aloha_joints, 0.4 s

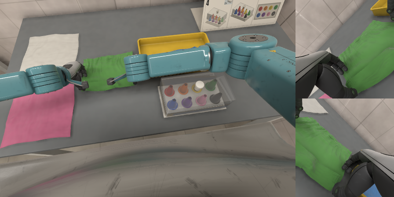R joints 67 15 -94 100 22 -84 92, 462 -2 29, 1 0 -100, 100 -1 1, 51, tips 15 14 124, 21 79 125, 4 80 125. L joints 71 53 -98 117 22 -63 85, 465 212 30, 2 0 -100, -100 1 -2, 50, tips 15 -14 124, 21 -79 125, 4 -80 125. Torso joints 332. Base. Head -9 66. Camera 119 -9 544, 40 -6 -91, -15 -99 0
[1.233, 0.924, -1.715, 2.041, 0.383, -1.105, 1.477, 0.53, 0.015, -0.014, 0.124, 0.021, -0.079, 0.125, 0.004, -0.080, 0.125, 1.172, 0.259, -1.638, 1.745, 0.392, -1.475, 1.608, 0.53, 0.015, 0.014, 0.124, 0.021, 0.079, 0.125, 0.004, 0.080, 0.125, 0.332, 0.000, 0.000, 0.000, -0.150, 1.149]

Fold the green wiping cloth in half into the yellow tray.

[1.222, 0.934, -1.707, 2.065, 0.320, -1.117, 1.503, 0.53, 0.015, -0.014, 0.124, 0.021, -0.079, 0.125, 0.004, -0.079, 0.125, 1.174, 0.253, -1.649, 1.765, 0.338, -1.496, 1.632, 0.53, 0.015, 0.013, 0.124, 0.021, 0.080, 0.125, 0.004, 0.080, 0.125, 0.332, 0.000, 0.000, 0.000, -0.151, 1.149]
